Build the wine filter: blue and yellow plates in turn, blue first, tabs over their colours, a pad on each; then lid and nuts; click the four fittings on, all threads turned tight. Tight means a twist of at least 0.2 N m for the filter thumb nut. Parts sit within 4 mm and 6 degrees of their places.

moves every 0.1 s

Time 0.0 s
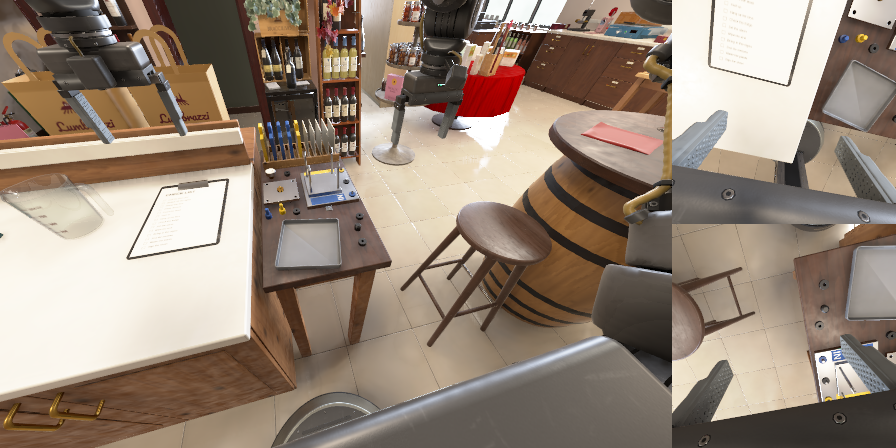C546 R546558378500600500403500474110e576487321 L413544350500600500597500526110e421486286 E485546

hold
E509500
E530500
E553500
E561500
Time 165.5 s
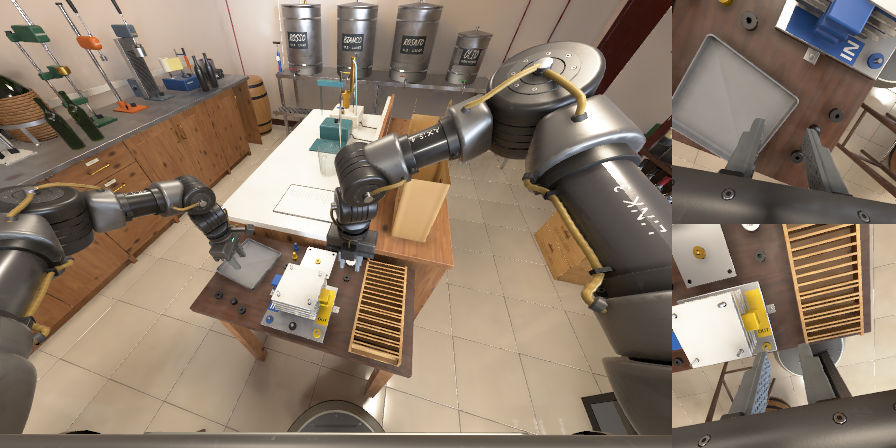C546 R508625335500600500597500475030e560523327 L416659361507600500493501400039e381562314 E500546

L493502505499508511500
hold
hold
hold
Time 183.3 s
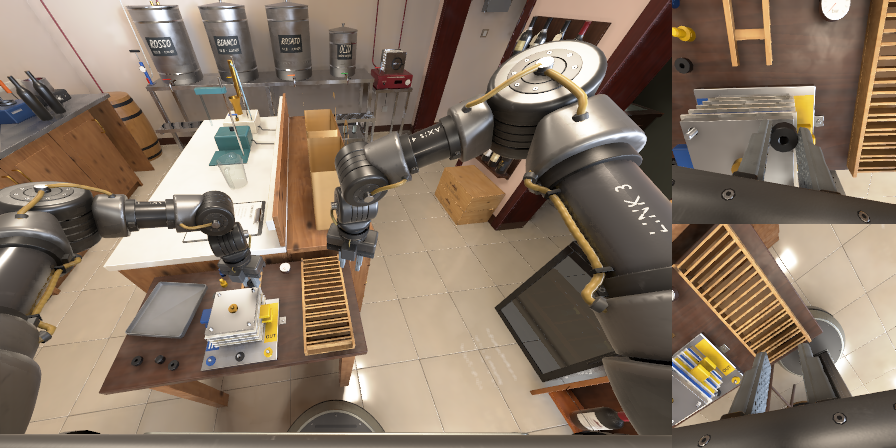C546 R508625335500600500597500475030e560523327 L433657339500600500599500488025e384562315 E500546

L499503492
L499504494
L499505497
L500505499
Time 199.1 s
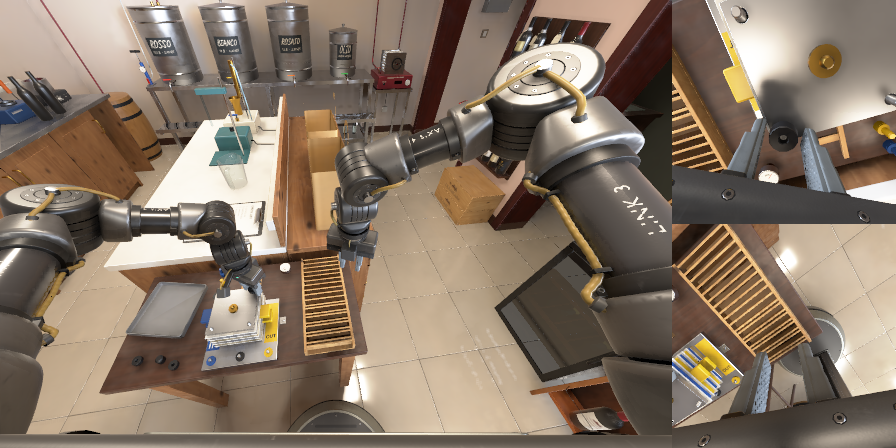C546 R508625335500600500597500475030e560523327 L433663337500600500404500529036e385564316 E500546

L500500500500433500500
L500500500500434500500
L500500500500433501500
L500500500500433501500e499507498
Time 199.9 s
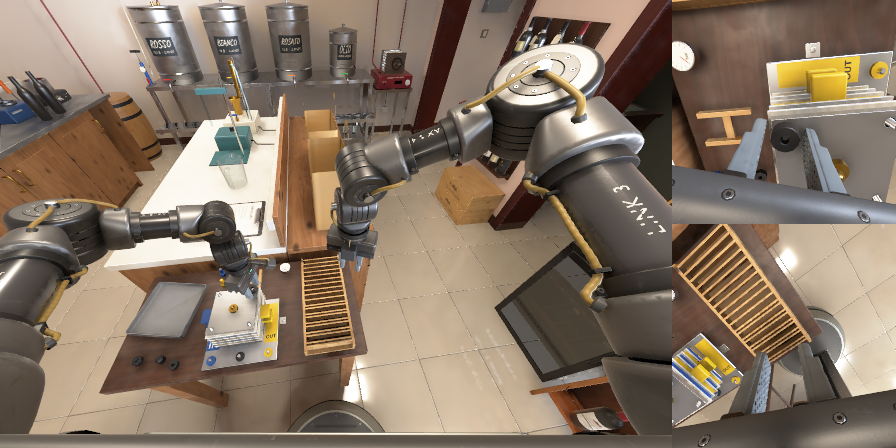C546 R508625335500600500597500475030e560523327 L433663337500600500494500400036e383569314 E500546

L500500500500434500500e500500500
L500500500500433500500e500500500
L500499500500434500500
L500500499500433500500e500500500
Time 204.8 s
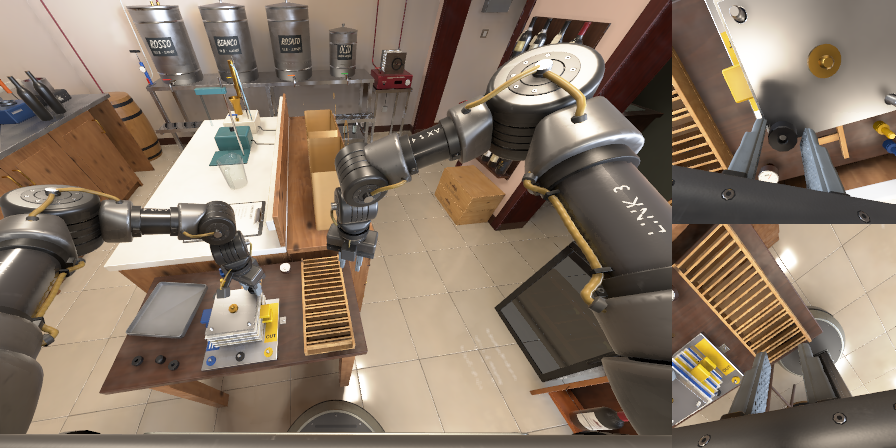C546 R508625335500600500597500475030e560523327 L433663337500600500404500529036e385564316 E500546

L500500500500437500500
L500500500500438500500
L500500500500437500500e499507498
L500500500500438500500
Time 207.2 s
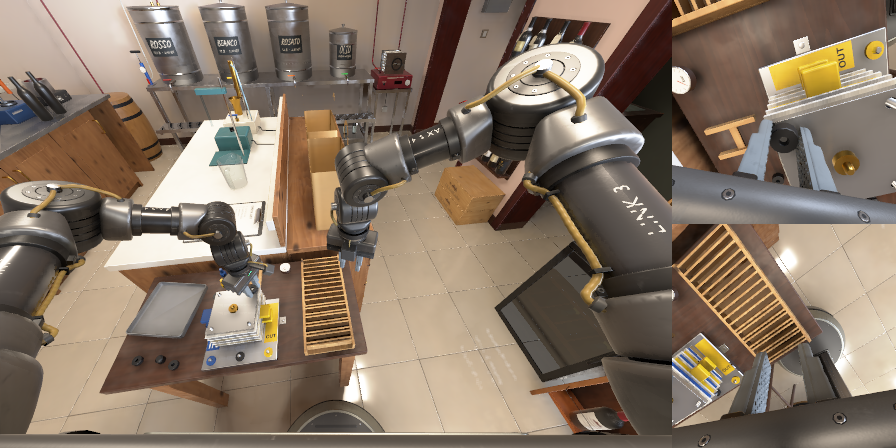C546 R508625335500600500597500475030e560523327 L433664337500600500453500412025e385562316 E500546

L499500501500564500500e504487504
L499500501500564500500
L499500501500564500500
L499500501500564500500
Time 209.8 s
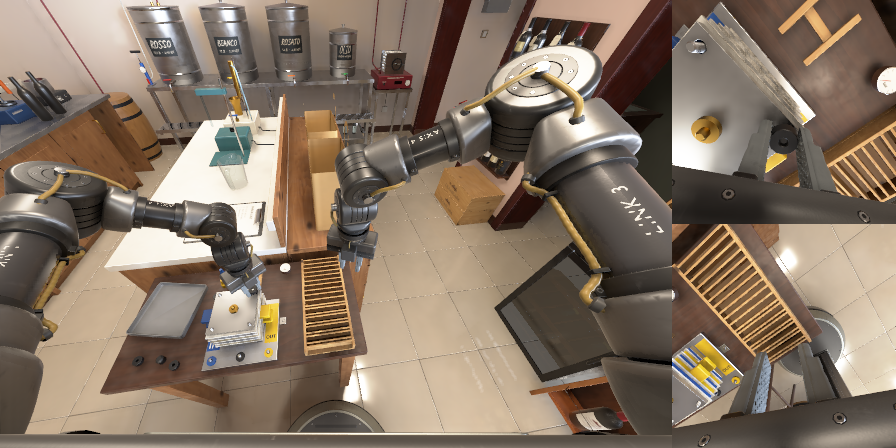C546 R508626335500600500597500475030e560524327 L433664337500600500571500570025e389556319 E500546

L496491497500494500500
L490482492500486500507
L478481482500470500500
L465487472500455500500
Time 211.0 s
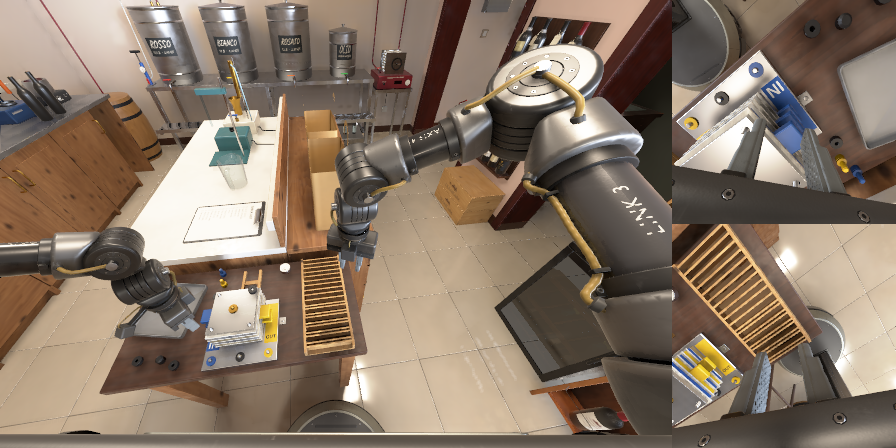C546 R508625335500600500597500475030e560524327 L397658309500600500420500560036e352555283 E500546

L470530476500443500500
L473536478499442501500
L475541480499443501500
L476542481500443501500
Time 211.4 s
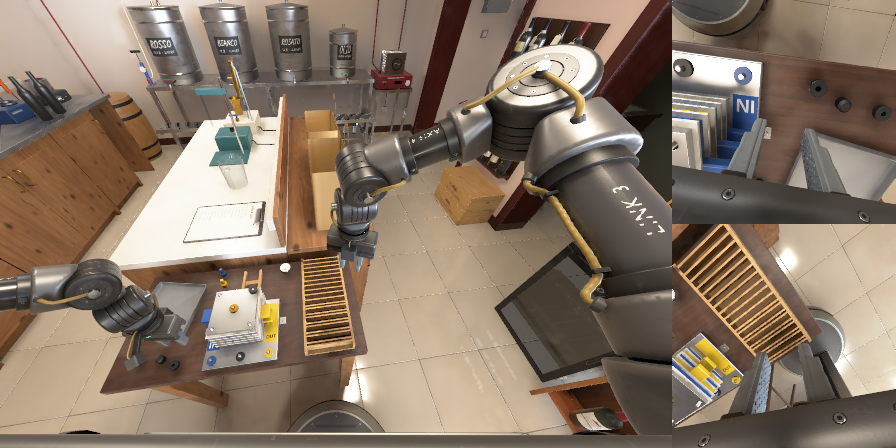C546 R508625335500600500597500475030e560524327 L386671300500600499401500486036e347562272 E500546

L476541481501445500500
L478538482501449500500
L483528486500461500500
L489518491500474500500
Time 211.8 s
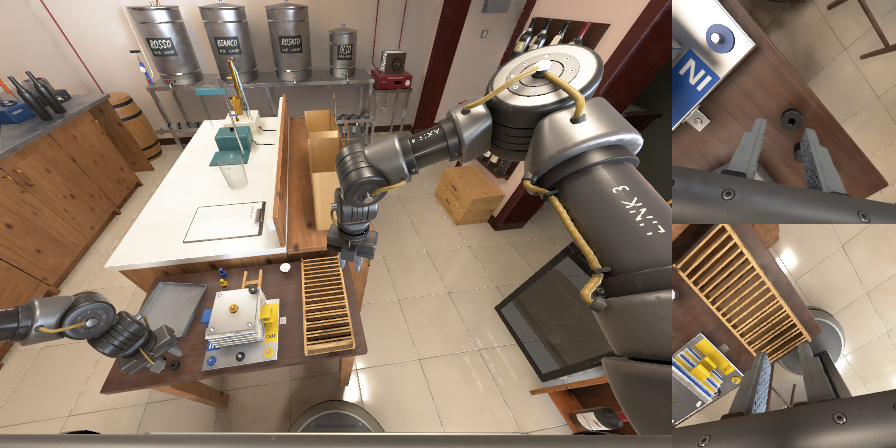C546 R508625335500600500597500475030e560524327 L378686293500600499432500427036e347569267 E500546

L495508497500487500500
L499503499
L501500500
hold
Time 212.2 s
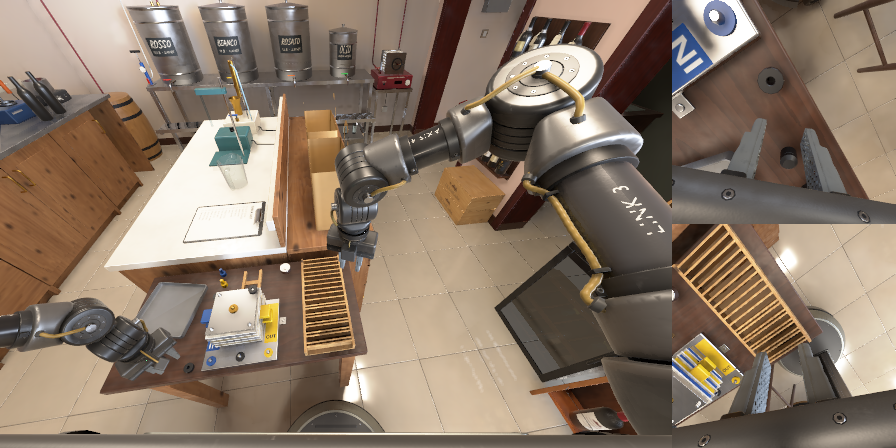C546 R508625335500600500597500475030e560524327 L376688292500600500441500419036e346570266 E500546

hold
hold
L506500499500494500500
L513500498500486500500
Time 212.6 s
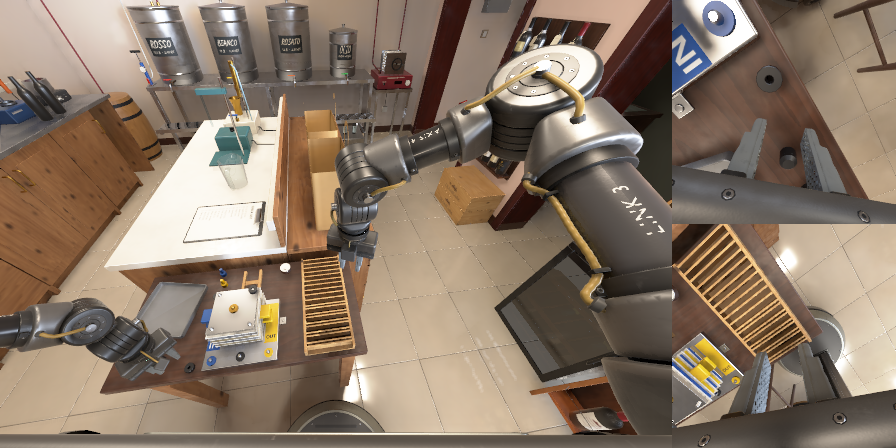C546 R508625335500600500597500475030e560524327 L377688292500600500442500418036e347570266 E500546

L523499497500473500500e504505509
L529499497500466501500e506507513
L527499498500468501500e505506512
L519500497500477500500e505506508
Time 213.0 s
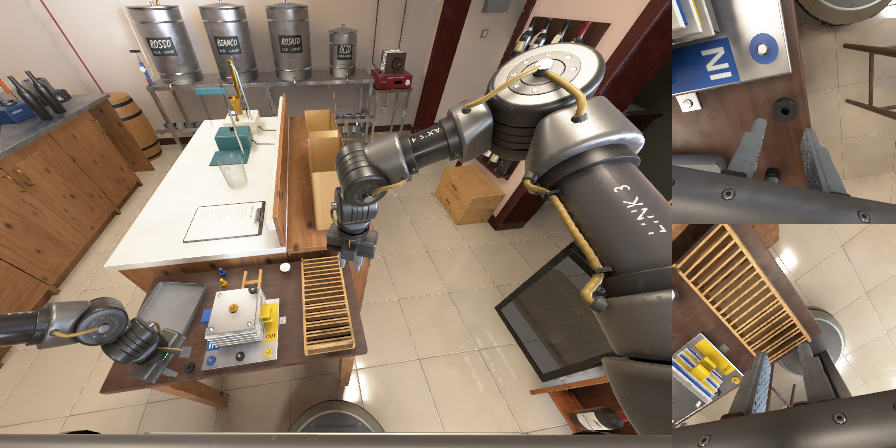C546 R508625335500600500597500475030e560523327 L386688290500600500478500403036e348572270 E500546

L509500499500488500500
hold
hold
hold
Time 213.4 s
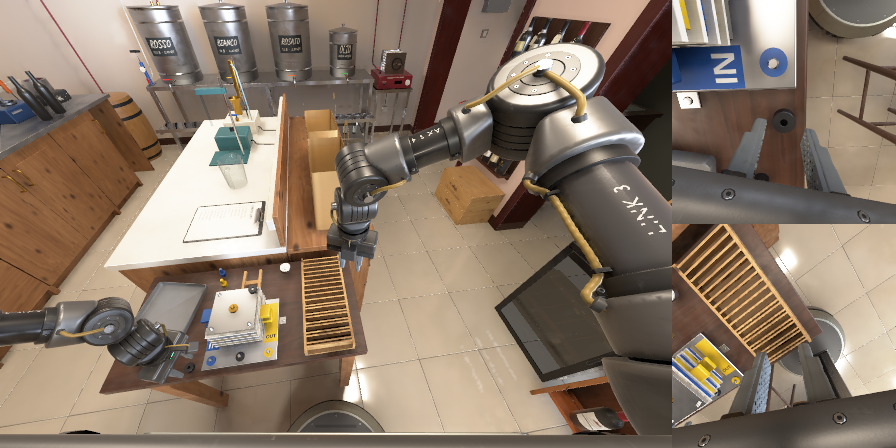C546 R508625335500600500597500475030e560523327 L389688290500600500488500401036e349573272 E500546

hold
L501506500
L501512499
L501517499
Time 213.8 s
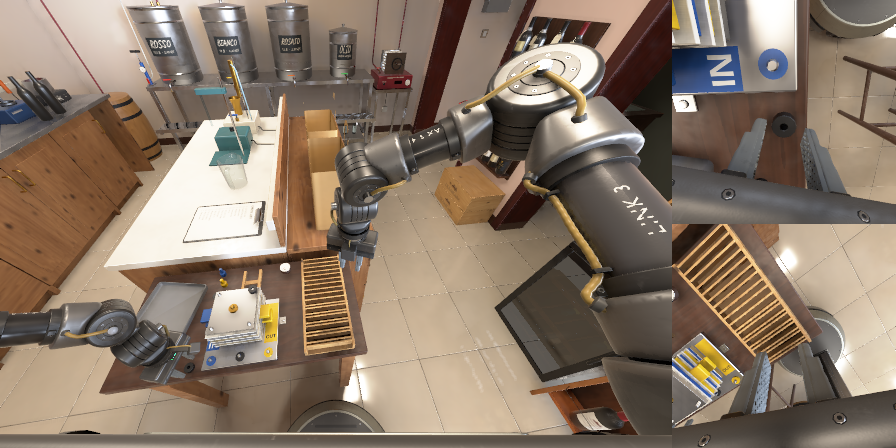C546 R508625335500600500597500475030e560523327 L389691290500600500488500401036e350574272 E500546

L500518499
L501515500
L500511500
hold
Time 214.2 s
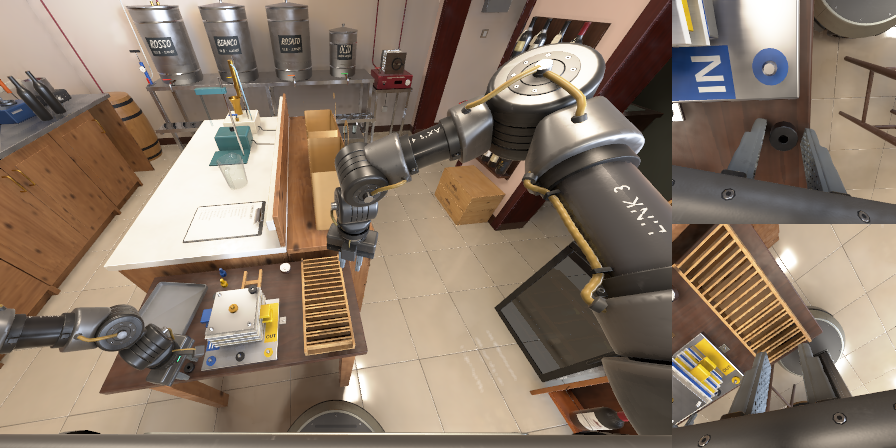C546 R508625335500600500597500475030e560523327 L389696290500600500488500401036e352578274 E500546

hold
hold
L500500500500500500463
hold
hold
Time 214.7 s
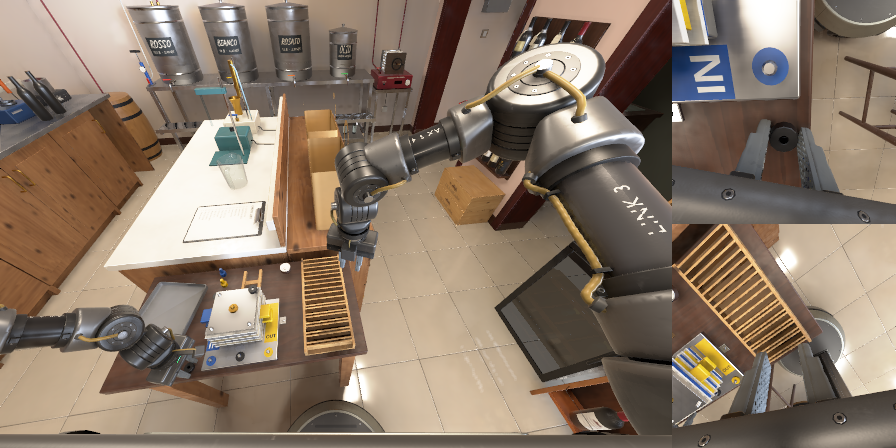C546 R508625335500600500597500475030e560523327 L389697290500600500488500401026e352579274 E500546

hold
hold
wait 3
L501487500500498500500
L503472501501495500500
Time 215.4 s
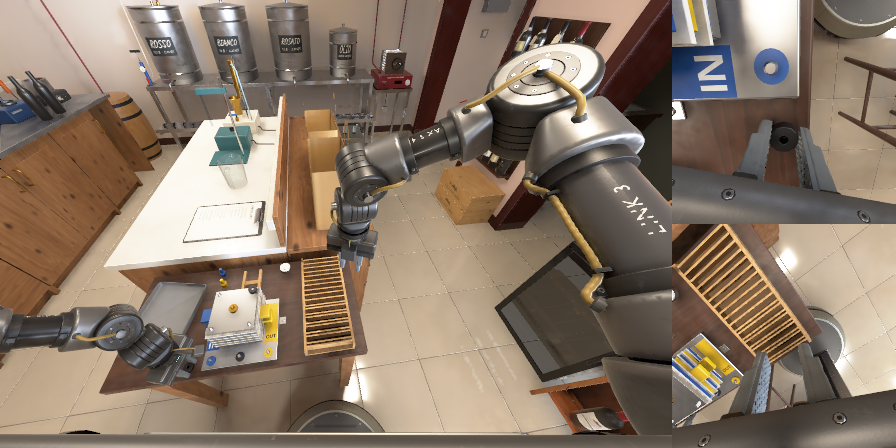C546 R508625335500600500597500475030e560523327 L389694290500600500489500401025e351578273 E500546

L511456508501484500500
L519448514500473500500
L524442520499465500500e503477517
L525441521499462500500e506476522
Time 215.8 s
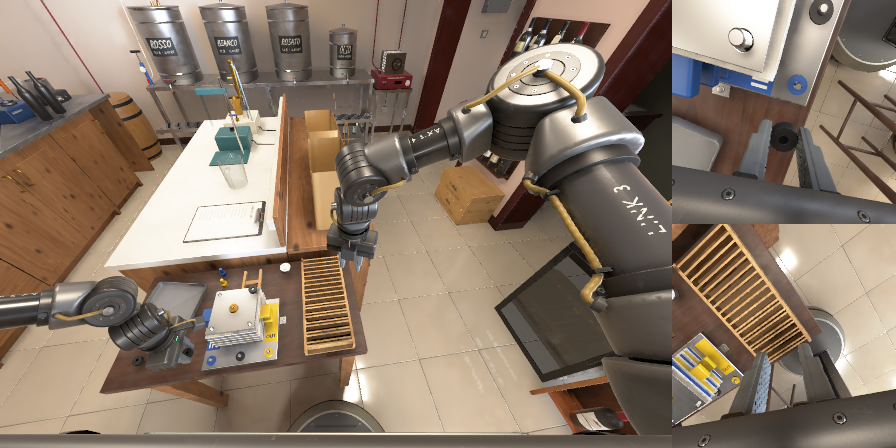C546 R508625335500600500597500475030e560523327 L396673296500600501526501403025e349569274 E500546

L526442522499462500500e508476525
L527446522499462500500e513478529
L532459525499463500500e522483539
L535477528499466501500e528491545
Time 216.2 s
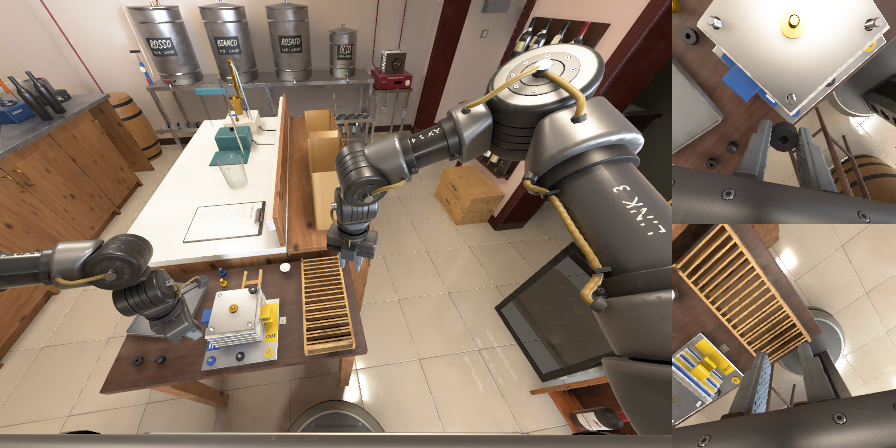C546 R508625335500600500597500475030e560523327 L407655305500600500569500428025e354561285 E500546

L527496522500476501500e523500534
L515508513500487500500
L505512503
L500508500
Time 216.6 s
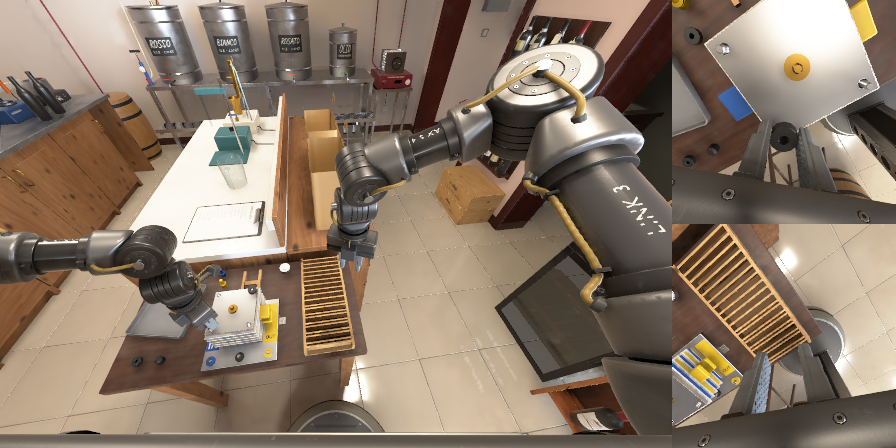C546 R508625334500600500597500475030e560523327 L413657309500600500580500440025e360562294 E500546

L499503499
hold
hold
hold
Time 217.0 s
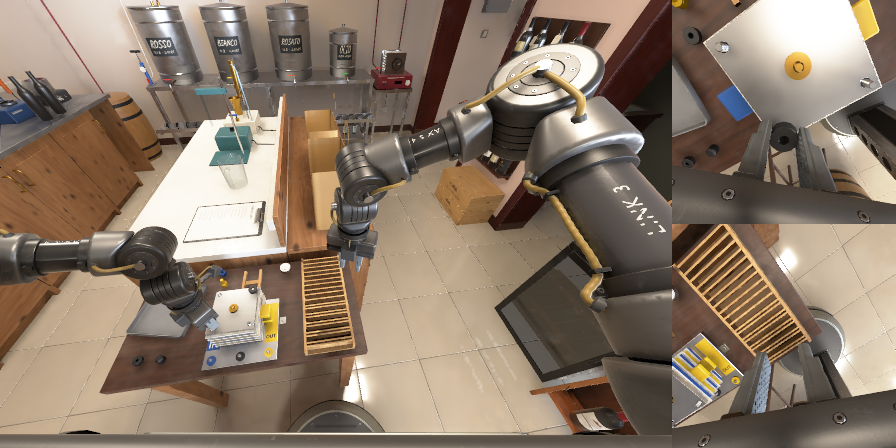C546 R508625335500600500597500475030e560523327 L413657310500600500580500440025e360563294 E500546

hold
L499501498
L498502497
L496503495
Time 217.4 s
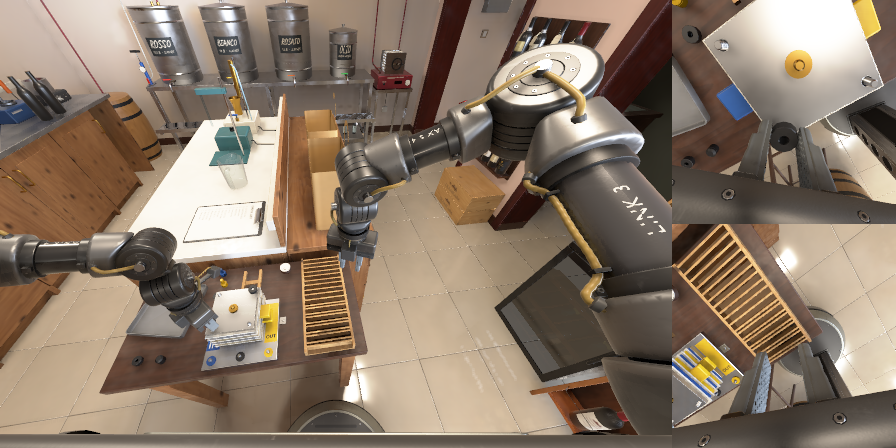C546 R508625335500600500597500475030e560523327 L412658309500600500580500440025e360563294 E500546

L496503494
L497504495
L499504498
L499505500
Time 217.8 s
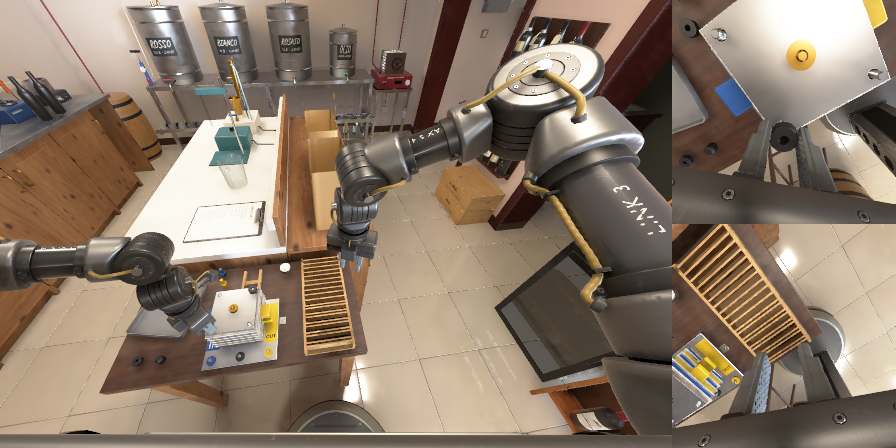C546 R508625335500600500597500475030e560523327 L411660308500600500580500440025e359564292 E500546

L500505500
L500504500
hold
hold
hold
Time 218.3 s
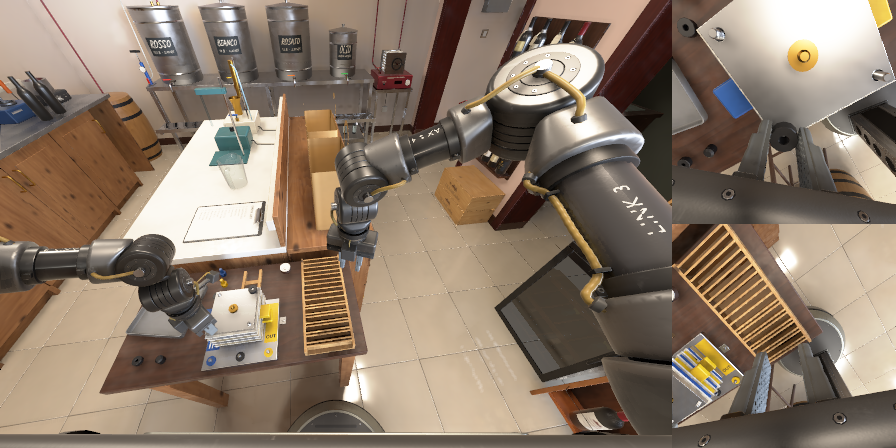C546 R508625335500600500597500475030e560523327 L411661308500600500580500440025e359565292 E500546

L501503500500502500500
L501505500500507500500
L501504500500528500500
L501501500500549500500e501498502
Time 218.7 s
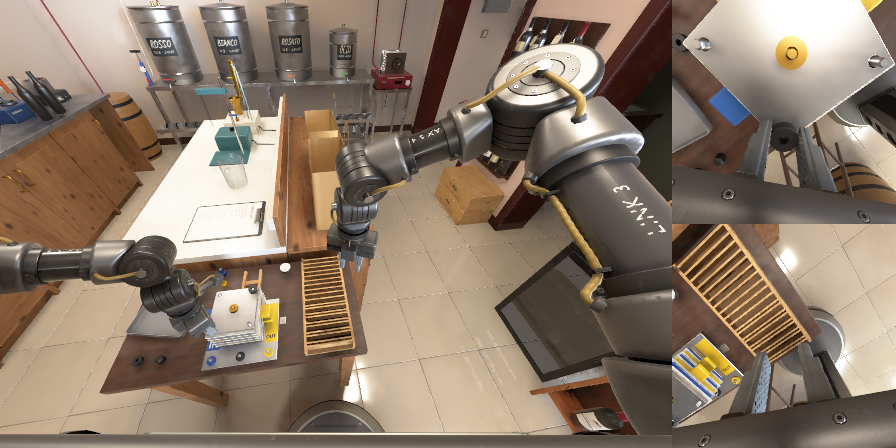C546 R508625335500600500597500475030e560523327 L411662308500600500564500424025e359566292 E500546

L501501500500563500500
L501501500500567500500
L501501500500568500500e501498502
L501501500500567500500
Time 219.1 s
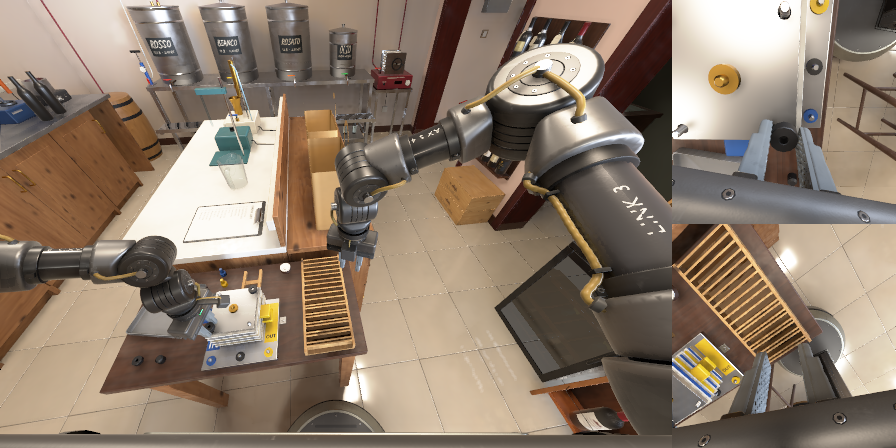C546 R508625335500600500597500475030e560523327 L411662308500600500481500402025e360565293 E500546

L501501501500566500500
L501501501500567500500
L501501501500567500500e501498502
L501501501500567500500
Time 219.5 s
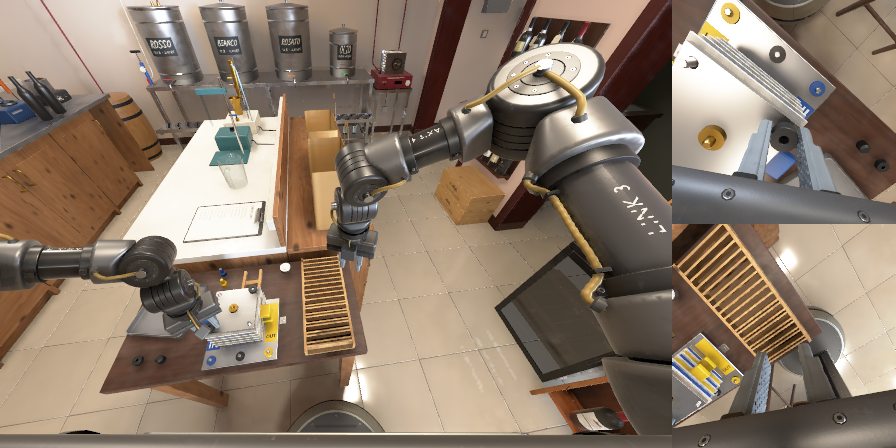C546 R508625335500600500597500475030e560523327 L411662308500600500412500453025e360564293 E500546

L501501501500567500500
L501501501500567500500e502496503
L501501501500567500500
L501501501500568500500
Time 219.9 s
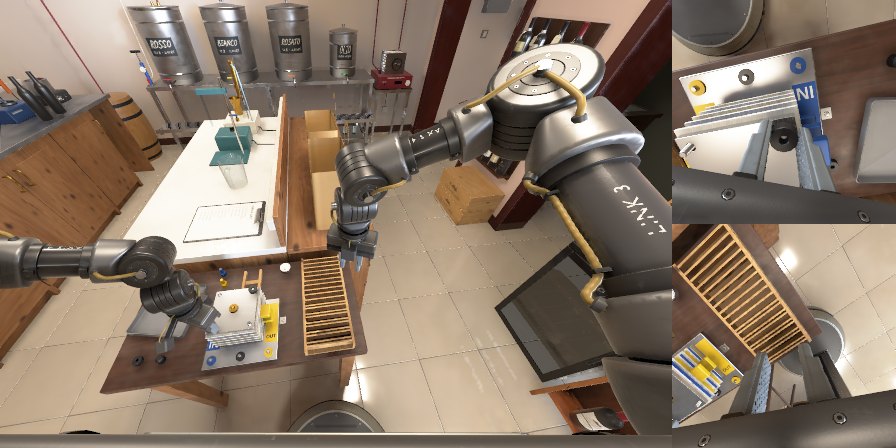C546 R508625335500600500597500474030e560523327 L411662308500600500408500540025e360563294 E500546

L501501501500567500500
L501501501500567500500e502499502
L502501501500568500500
L502501501500567500500
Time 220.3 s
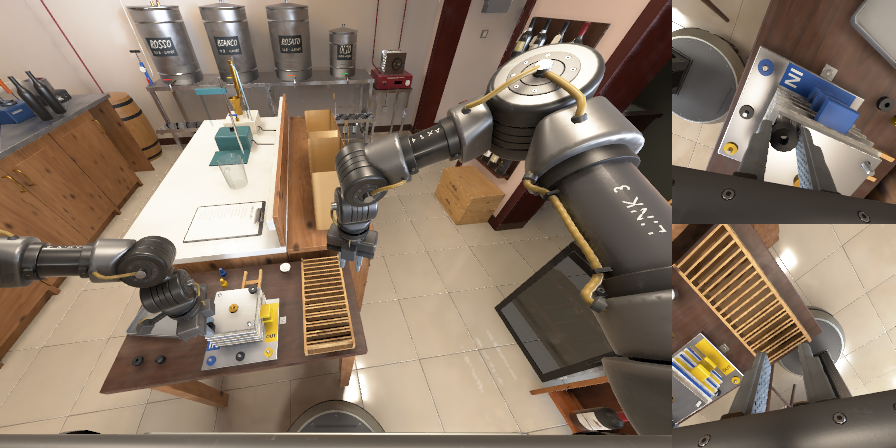C546 R508625335500600500597500475030e560523327 L411662308500600500474500597025e360562294 E500546

L502501501500567500500e502498503
L502501501500567500500
L502501501500567500500
L502501500500564500511e502497503
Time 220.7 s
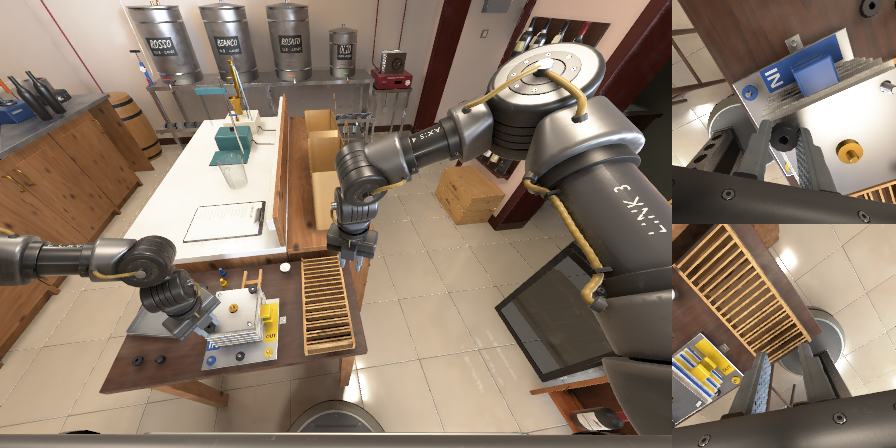C546 R508625335500600500597500475030e560523327 L411662308500600500559500580025e360561294 E500546

L502501500500543500500
L501501500500517500500
L500501500500480500500
L499500500500452500500
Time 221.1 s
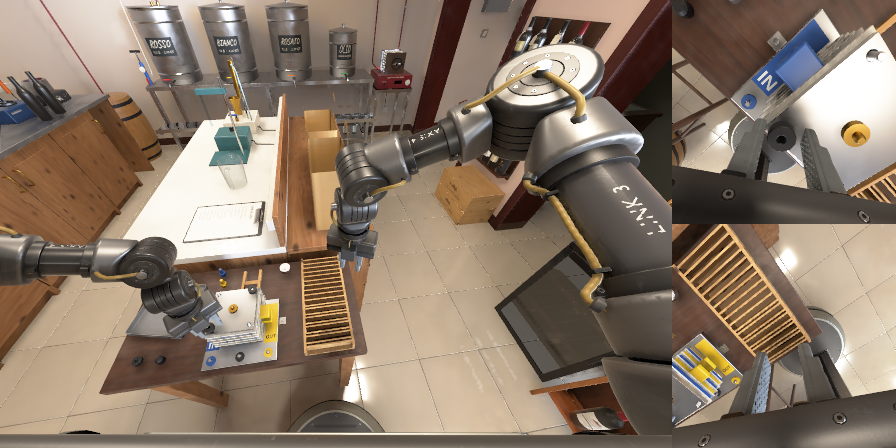C546 R508625335500600500597500475030e560523327 L411663307500600500566500575036e360561295 E500546

L499500500500436500500
L500499500500433500500e501501500
L500500499500434500500
L501500500500434500500
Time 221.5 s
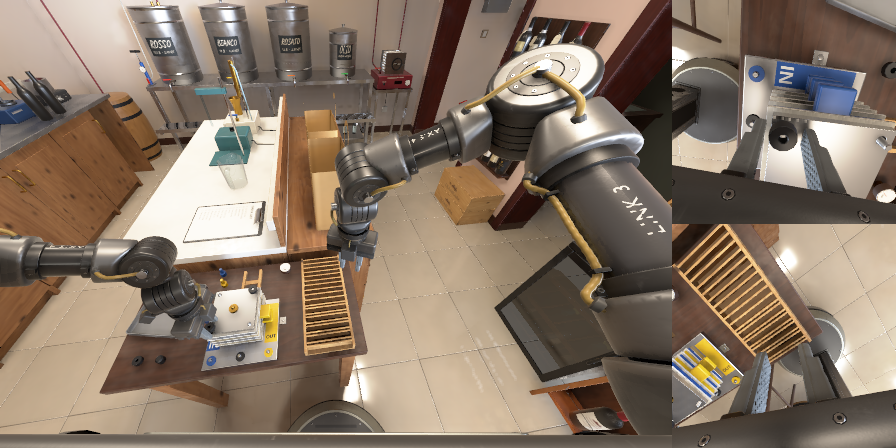C546 R508625335500600500597500475030e560523327 L411663308500600500483500599036e360562294 E500546

L500500500500433500500
L500500500500433500500e500501500
L500500500500434500500
L500500500500434500500
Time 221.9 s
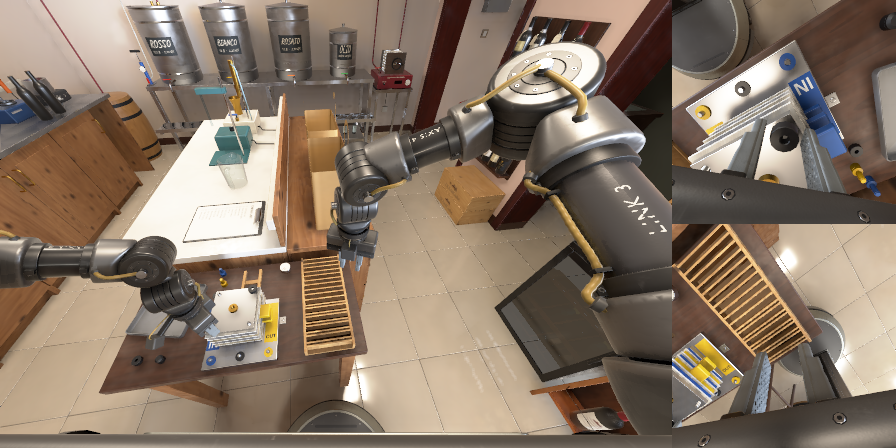C546 R508625335500600500597500475030e560523327 L411662308500600500412500548036e360563294 E500546

L500499500500434500500
L500500500500433500500e501500500
L501500499500434500500
L501500500500433500500
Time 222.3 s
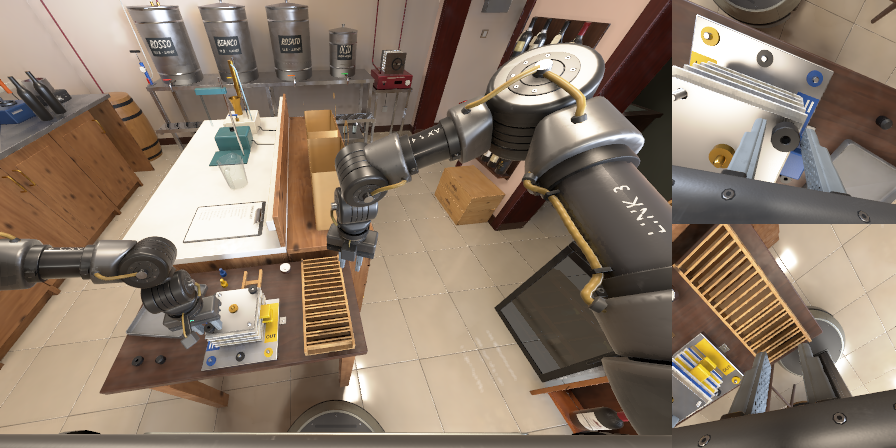C546 R508625335500600500597500474030e560523327 L411663308500600500408500461036e360564293 E500546

L500500500500433500500
L500500500500433500500
L500500500500434500500e502501501
L500500499500434500500
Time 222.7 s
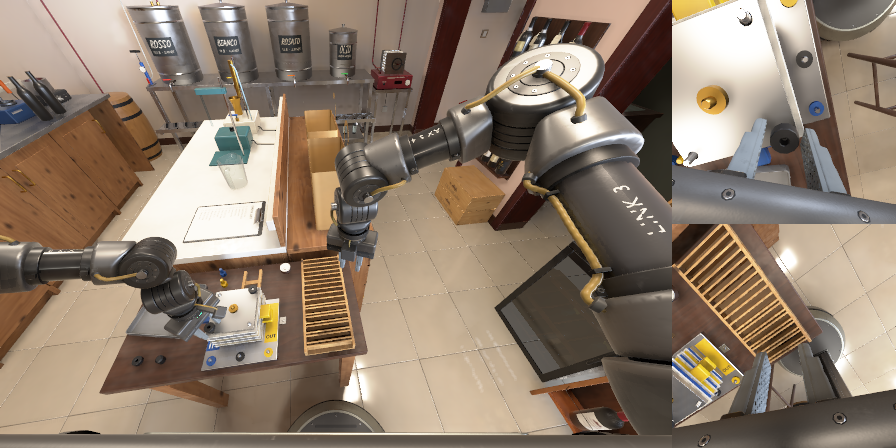C546 R508625335500600500597500475030e560523327 L411663308500600500463500407036e359565292 E500546

L500499500500434500500
L500499500499433500500
L501500500500433500500e501501501
L500500500500433500500
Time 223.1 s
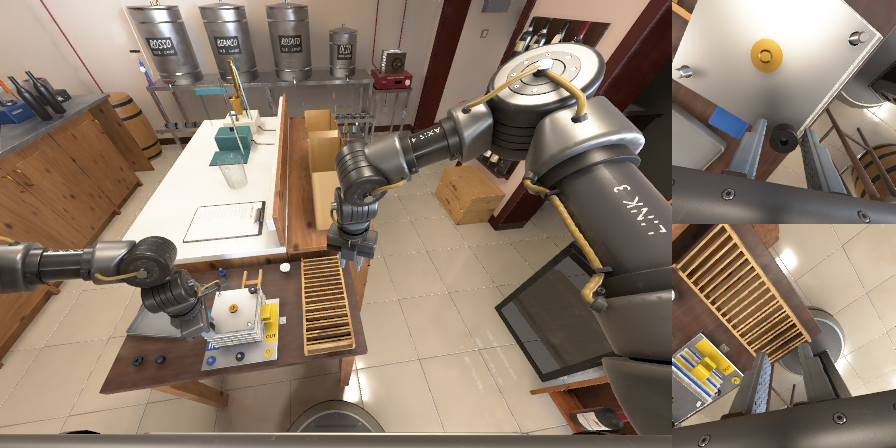C546 R508625335500600500597500475030e560523327 L411663308500600500559500419036e359566292 E500546

L500500500500434500500
L500500500500437500464
L500500500500457500500
L500500499500484500500
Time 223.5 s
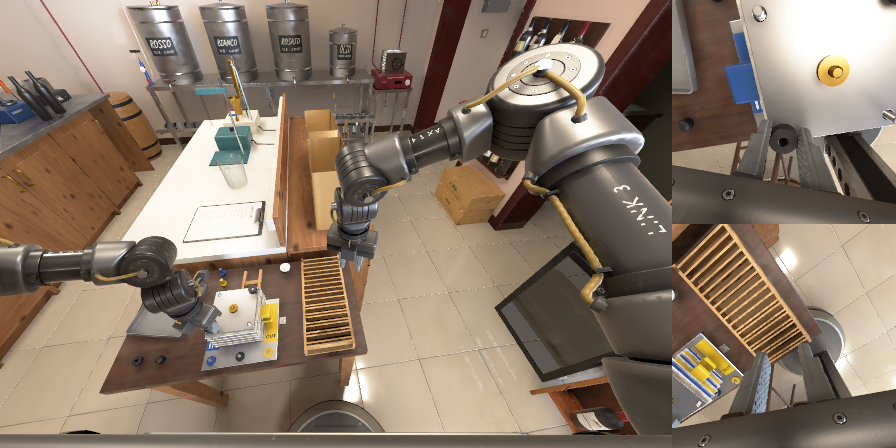C546 R508625335500600500597500475030e560523327 L411663308500600500597500476026e359567292 E500546

L501500499500520500500e501497502
L501500499500547500500
L501500499499563500500
L501500499499567500500e500497502
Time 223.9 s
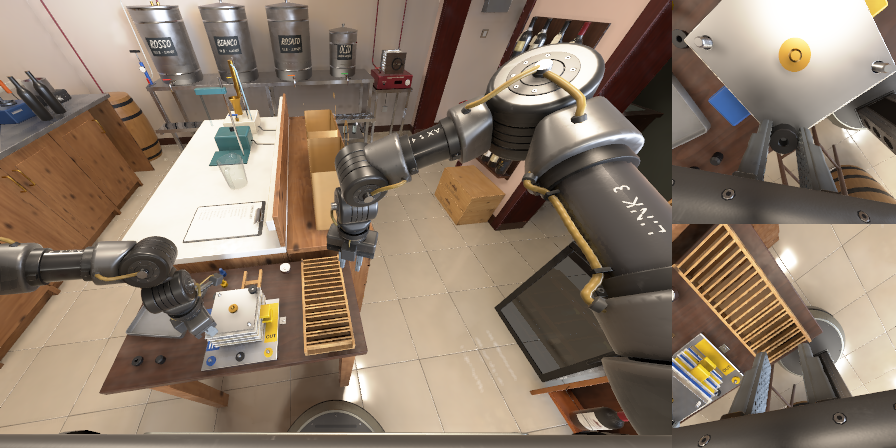C546 R508625335500600500597500475030e560523327 L411663308500600500566500425026e359566292 E500546

L500500500500567500500
L500500500500567500500
L500500500500567500500e501496502
L500500500500566500500
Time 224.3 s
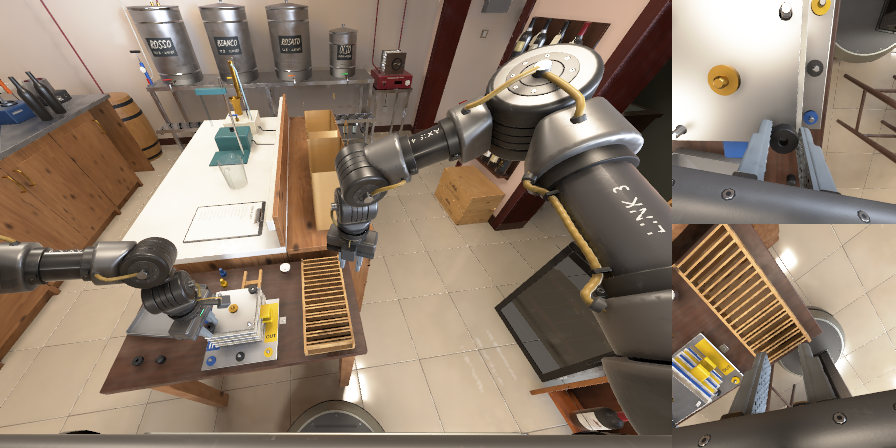C546 R508625335500600500597500475030e560524327 L411663308500600500482500402026e359565293 E500546

L500500501500567500500
L500500501500567500500
L500500501500566500500
L500500502500566500500e502496503
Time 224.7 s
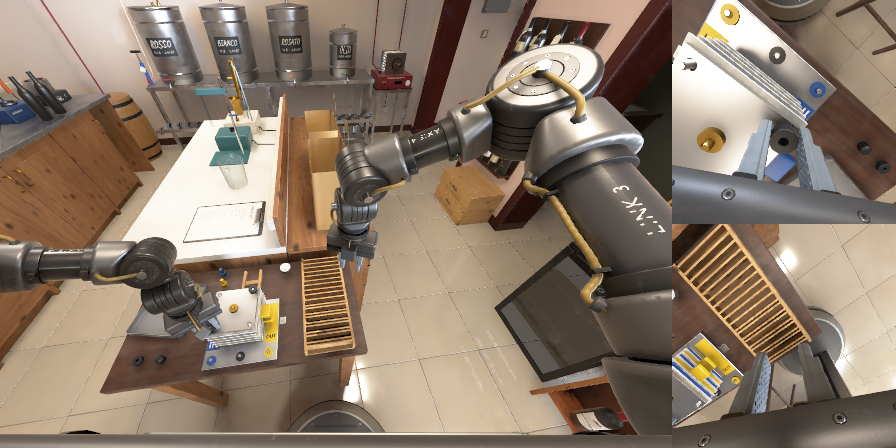C546 R508625335500600500597500475030e560524327 L411663307500600500412500453026e360565293 E500546

L500500502500567500500
L501500502500567500500
L501500502500567500500
L501500502500567500500e503496504
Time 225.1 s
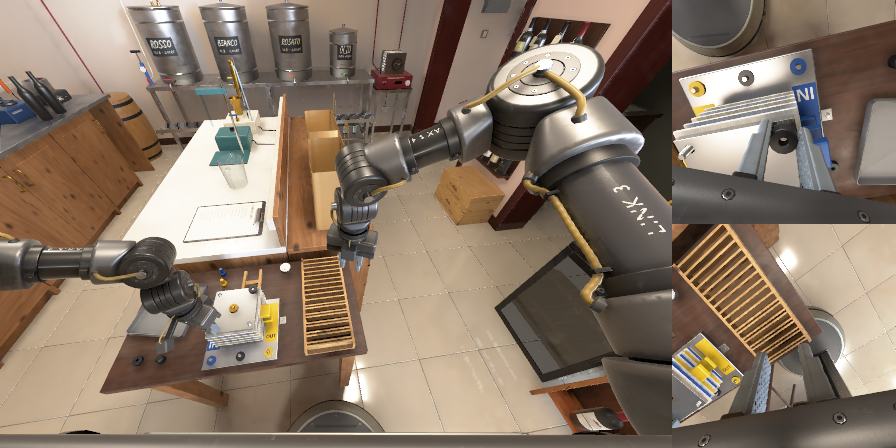C546 R508625335500600500597500475030e560523327 L411663307500600500408500540026e360564293 E500546

L502500502500567500500
L502500502500567500500
L502500502500566500500
L502500501500567500500
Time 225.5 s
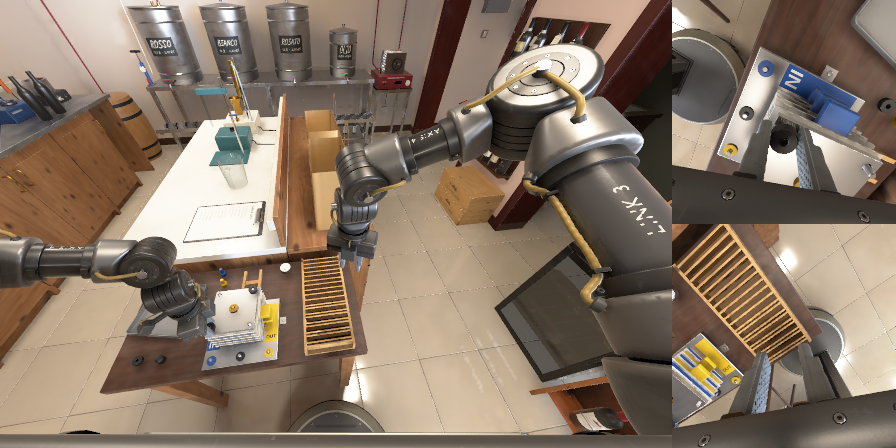C546 R508625335500600500597500475030e560524327 L411663307500600500474500597026e360563294 E500546

L503500501500567500500e502497504
L503500501500567500500
L503500501500567499500
L503500500500563499510e502498502
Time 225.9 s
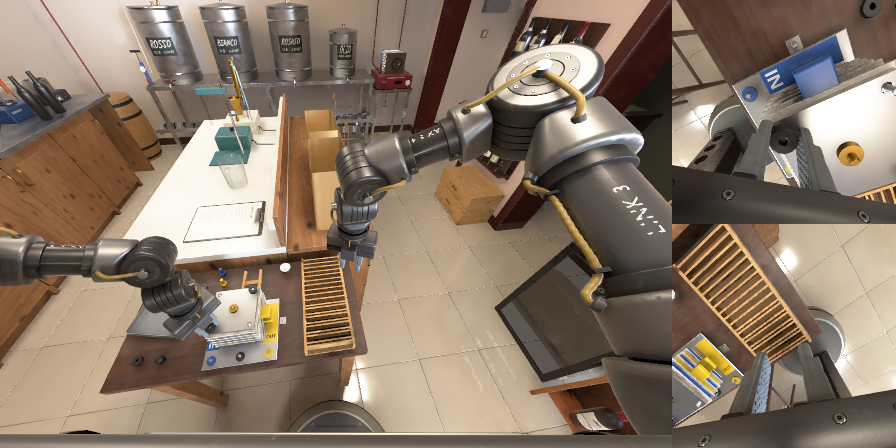C546 R508625335500600500597500475030e560523327 L411663308500600500560501580026e361562295 E500546

L503500500500543499500
L502500500500520499500
L500500500500505500500
L500500499
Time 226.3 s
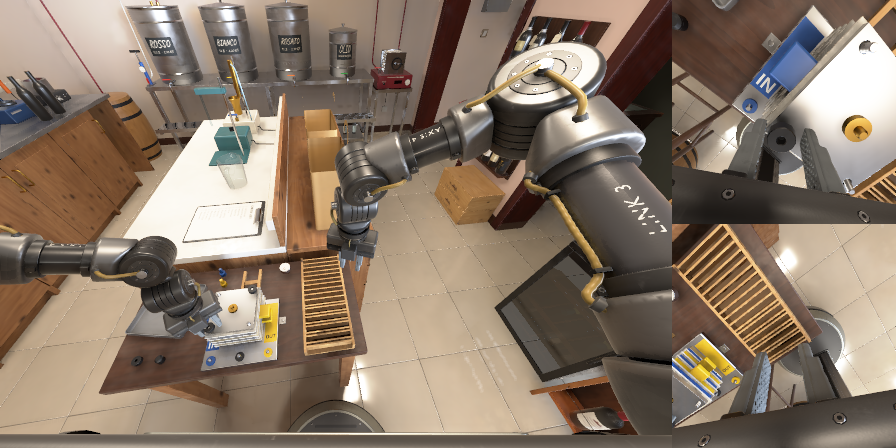C546 R508625335500600500597500475030e560523327 L411663308500600500580500560036e361561295 E500546

L500500499
L500500499500500500500
hold
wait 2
L500500500500475500500
